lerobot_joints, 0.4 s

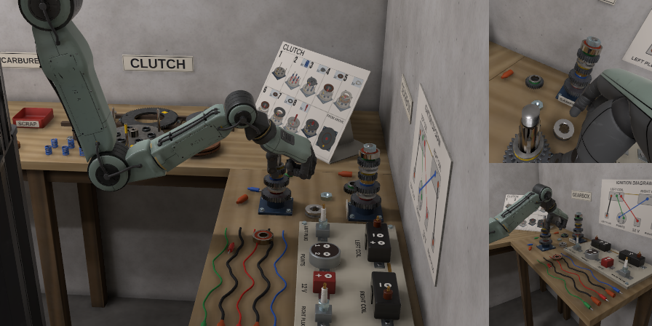R joints 7 8 113 14 -82 13, 620 26 1004, 6 34 -94, 99 -17 0, 42, tips 20 14 148, 19 98 150, 8 52 89, -13 48 79. Torso joints 752. Base. Camera 312 -1552 1786, 11 90 -42, 99 -12 -1
{"j1.pos": 6.9, "j2.pos": 7.9, "j3.pos": 113.2, "j4.pos": 14.3, "j5.pos": -82.1, "j6.pos": 12.6, "grip.pos": 37, "thumb_x.pos": 19.6, "thumb_y.pos": 13.9, "thumb_z.pos": 148.5, "index_x.pos": 19.4, "index_y.pos": 97.8, "index_z.pos": 149.5, "middle_x.pos": 8.2, "middle_y.pos": 52.3, "middle_z.pos": 89.4, "ring_x.pos": -13.5, "ring_y.pos": 48.4, "ring_z.pos": 79.3, "t1.pos": 752.3, "forward.pos": 0.0, "left.pos": 0.0, "turn_left.pos": 0.0}

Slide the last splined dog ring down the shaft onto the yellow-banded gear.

{"j1.pos": 11.3, "j2.pos": 16.6, "j3.pos": 92.2, "j4.pos": 25.3, "j5.pos": -75.4, "j6.pos": -6.3, "grip.pos": 37, "thumb_x.pos": 19.6, "thumb_y.pos": 13.6, "thumb_z.pos": 148.5, "index_x.pos": 19.4, "index_y.pos": 98.1, "index_z.pos": 149.5, "middle_x.pos": 8.2, "middle_y.pos": 52.5, "middle_z.pos": 89.0, "ring_x.pos": -13.5, "ring_y.pos": 48.3, "ring_z.pos": 79.3, "t1.pos": 752.3, "forward.pos": 0.3, "left.pos": 0.0, "turn_left.pos": 0.0}
